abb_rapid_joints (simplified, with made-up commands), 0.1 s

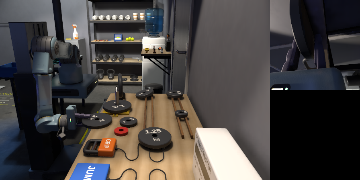R joints 82 72 -3 102 60 113 59, 296 -467 -5, 100 1 0, 0 0 -100, 28. Torso joints 512. Base. Camera 563 -1302 424, -7 95 -31, 100 7 -1
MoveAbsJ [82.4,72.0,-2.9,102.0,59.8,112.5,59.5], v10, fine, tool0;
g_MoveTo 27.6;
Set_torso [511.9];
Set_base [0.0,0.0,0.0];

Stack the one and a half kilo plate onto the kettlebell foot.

MoveAbsJ [81.1,71.5,-2.9,102.2,61.4,112.2,60.0], v100, fine, tool0;
g_MoveTo 21.9;
Set_base [0.0,-0.1,0.0];
